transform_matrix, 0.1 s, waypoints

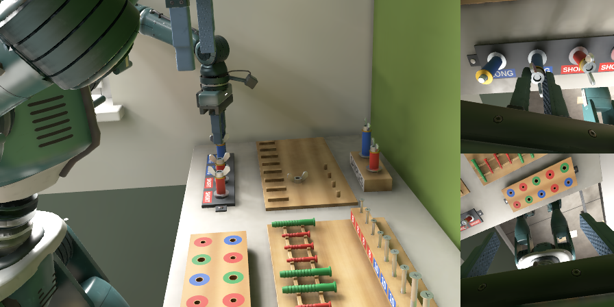R 349 -50 1229, 0 0 -100, 0 -100 0, 110. L 260 429 943, 0 0 -100, -12 -99 0, 17. Base. Camera 512 -681 1333, -19 92 -36, 98 18 -7
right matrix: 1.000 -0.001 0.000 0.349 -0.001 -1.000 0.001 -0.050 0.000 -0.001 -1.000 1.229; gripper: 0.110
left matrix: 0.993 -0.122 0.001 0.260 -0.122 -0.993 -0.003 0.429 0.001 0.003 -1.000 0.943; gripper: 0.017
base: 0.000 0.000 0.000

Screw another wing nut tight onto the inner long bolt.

left matrix: 0.993 -0.114 -0.003 0.260 -0.114 -0.994 0.000 0.429 -0.003 0.000 -1.000 0.943; gripper: 0.062
